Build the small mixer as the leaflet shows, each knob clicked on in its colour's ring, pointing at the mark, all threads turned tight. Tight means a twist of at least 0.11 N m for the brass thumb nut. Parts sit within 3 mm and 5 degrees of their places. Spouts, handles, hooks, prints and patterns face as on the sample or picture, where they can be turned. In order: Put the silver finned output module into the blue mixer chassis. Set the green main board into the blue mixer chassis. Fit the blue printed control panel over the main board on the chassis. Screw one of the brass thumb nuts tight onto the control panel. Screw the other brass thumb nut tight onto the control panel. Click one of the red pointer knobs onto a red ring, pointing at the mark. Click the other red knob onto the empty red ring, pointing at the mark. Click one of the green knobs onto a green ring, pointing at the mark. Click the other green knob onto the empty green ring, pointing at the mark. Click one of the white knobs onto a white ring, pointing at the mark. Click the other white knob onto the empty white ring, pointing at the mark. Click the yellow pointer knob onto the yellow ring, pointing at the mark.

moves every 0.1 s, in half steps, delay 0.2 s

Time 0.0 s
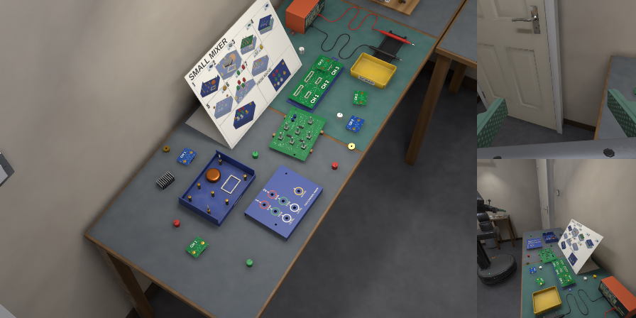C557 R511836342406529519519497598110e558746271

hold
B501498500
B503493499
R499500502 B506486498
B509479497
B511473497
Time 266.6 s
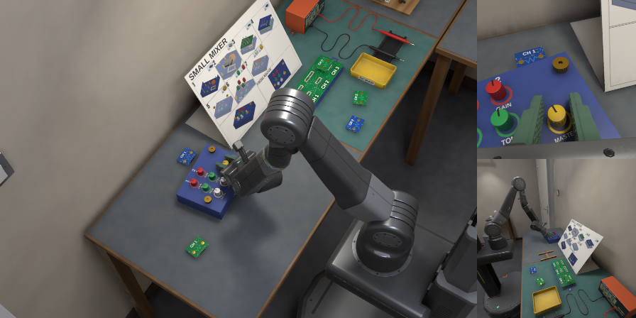C557 R468896504443559558571500570028e516770453

R505498496
R500498500500500500500
hold
R502498499500500500492
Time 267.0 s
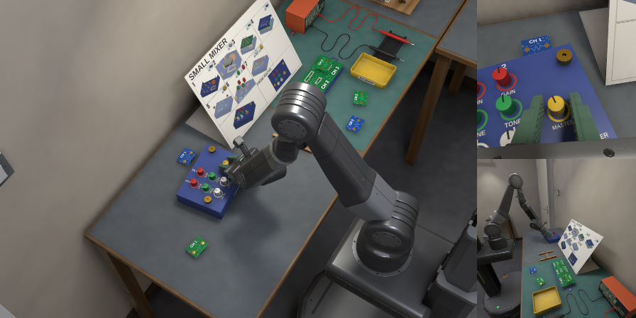C557 R470895502443565550566500575028e521767453

hold
hold
hold
R502500499500500500480
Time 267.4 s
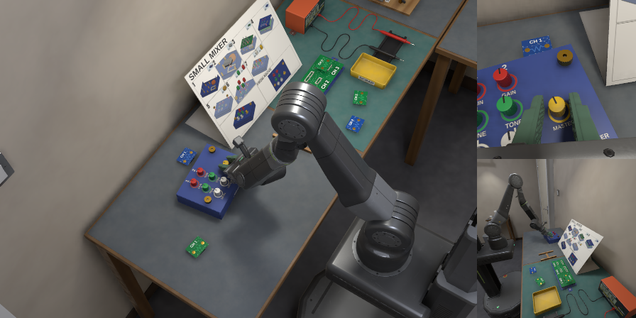C557 R470895502443565550566500575020e521767453

hold
hold
hold
R503498500501508502500
R503498500500516503500
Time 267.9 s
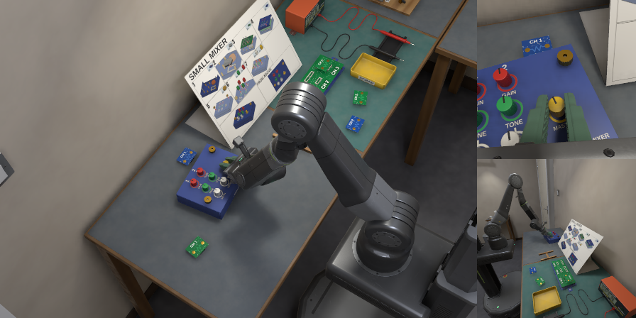C557 R470895502443565550566500575017e521767453

R503500500500518500500
R503498500499516498500
hold
hold
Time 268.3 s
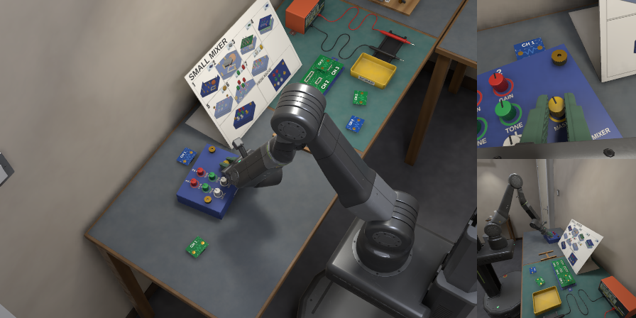C557 R470895502448564557574500568017e521767452

hold
R500504500
R500508500
R502514499
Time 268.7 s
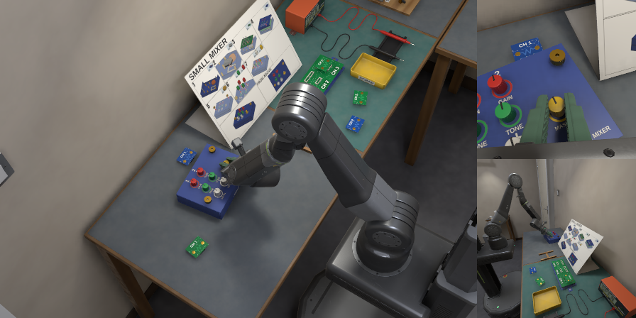C557 R470895502450565557575500566017e521766452

R500518500
R501520502499500498500
R501522502
hold
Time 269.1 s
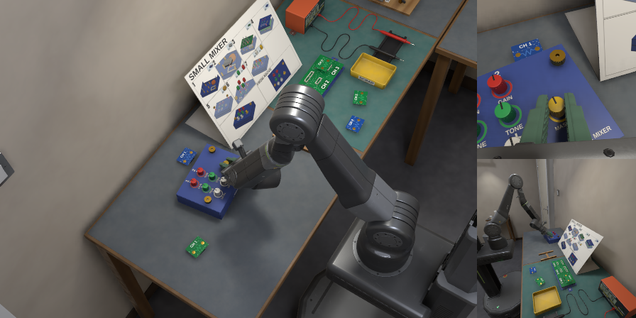C557 R470895502449563558575500566017e519767452

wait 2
R501516502
R500510500
R502506499
R502502499
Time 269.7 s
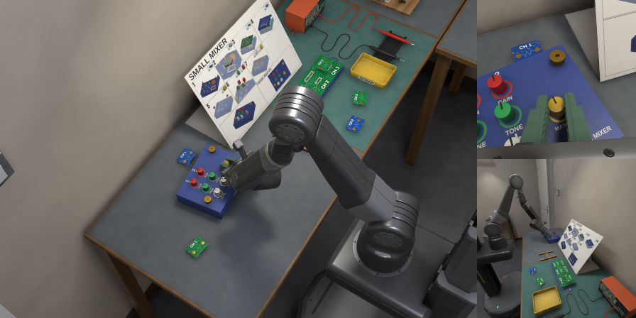C557 R470895502449563559575500566017e519768452

hold
R503500500
hold
hold
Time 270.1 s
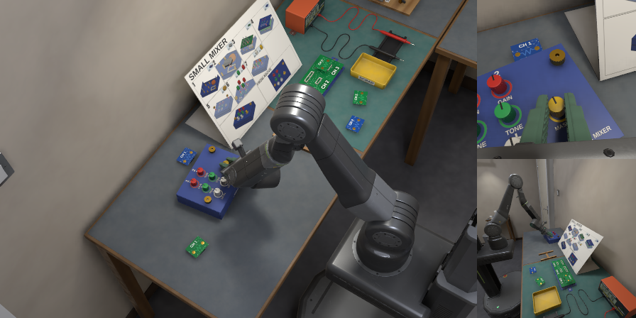C557 R470895502449564558575500566017e520767452

R502500499500500500510
hold
hold
hold
hold
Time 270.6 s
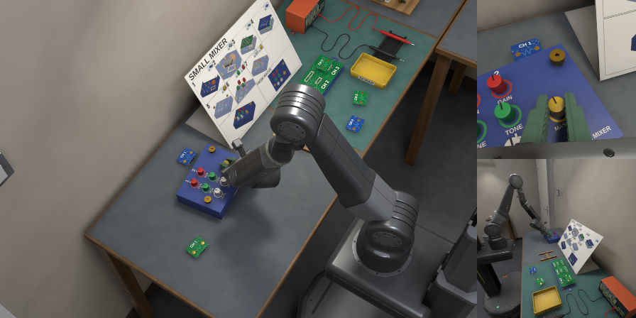C557 R470895502449564558575500566025e520767452

R500488500
R502476499
R503456498
R505436491500500500540
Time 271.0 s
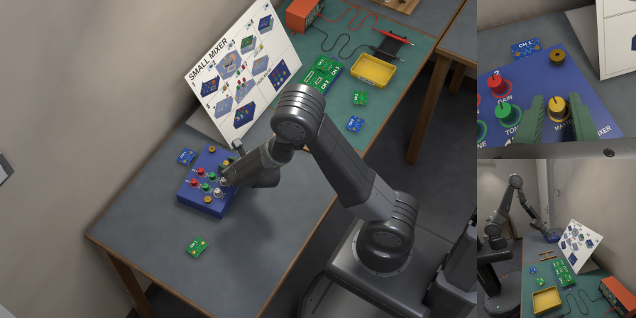C557 R470894502449564558575500566027e521766452

R508428471500500500540
R512430450500500500540
R514436433500500500540
R516442426498500501540
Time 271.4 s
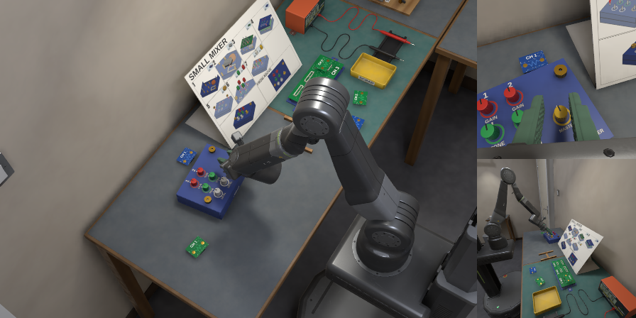C557 R471882500450564558575500566027e534758448

R517450431498500501540
R514458443500500500532
R511472459
R506484475
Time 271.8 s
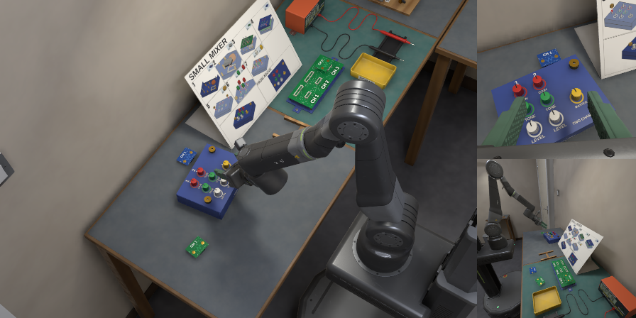C557 R474869485449564558575500566067e551750439

R503492490
hold
hold
hold
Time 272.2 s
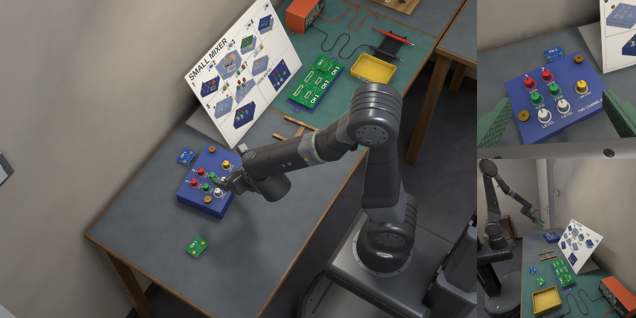C557 R475865478450564558575500566099e557749436

hold
hold
R500500500
hold
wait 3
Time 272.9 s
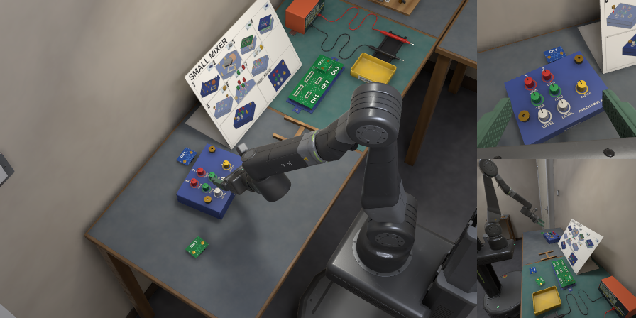C557 R475865478450564558575500566099e557749436

hold
hold
hold
hold
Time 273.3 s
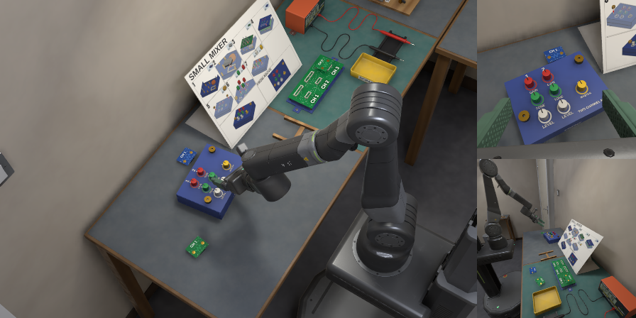C557 R475865478450564558575500566099e557749436

hold
hold
hold
hold
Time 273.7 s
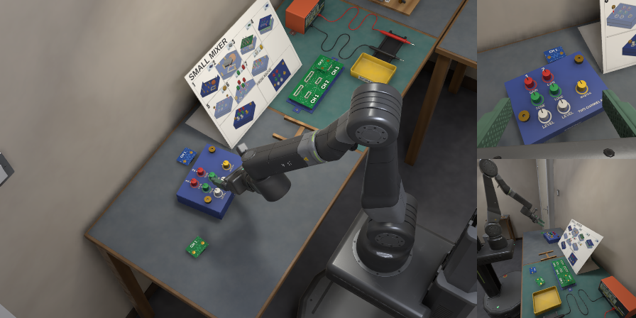C557 R475865478450564558575500566099e557749436

done
